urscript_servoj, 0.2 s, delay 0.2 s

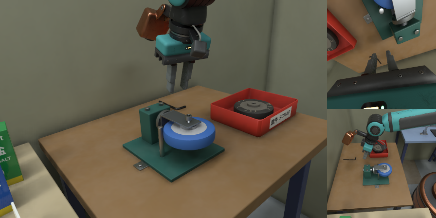R joints 5 10 94 -2 58 7, 820 -78 115, 30 -6 -95, 20 98 1, 27. Camera 382 296 296, 74 -55 -39, -62 -78 -6
servoj([0.0944, 0.1750, 1.6362, -0.0326, 1.0159, 0.1236])
rq_move(193)

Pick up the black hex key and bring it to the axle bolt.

servoj([0.1795, 0.2877, 1.6333, 0.1049, 0.6382, -0.1838])
